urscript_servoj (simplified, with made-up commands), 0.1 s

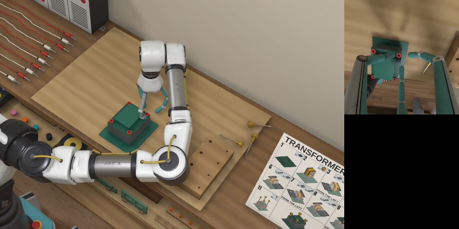R joints 125 62 -91 103 -77 105 -29, 524 -278 925, -1 0 -100, -33 -94 0, 41, tips 0 -27 200, 23 13 200, -23 14 199. Torso joints 165. Base. Camera -334 -905 2343, 51 31 -80, 59 -80 6
servoj([2.1863, 1.0896, -1.5858, 1.7920, -1.3400, 1.8304, -0.5060])
rq_move(195)
set_thumb([0.000, -0.027, 0.200])
set_index([0.023, 0.013, 0.200])
set_middle([-0.023, 0.014, 0.199])
set_torso([0.165])
set_base([0.000, 0.000, 0.0000])

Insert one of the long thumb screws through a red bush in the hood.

servoj([2.1904, 1.1516, -1.6033, 1.7769, -1.3464, 1.8499, -0.2851])
set_index([0.024, 0.013, 0.200])
set_middle([-0.023, 0.014, 0.200])
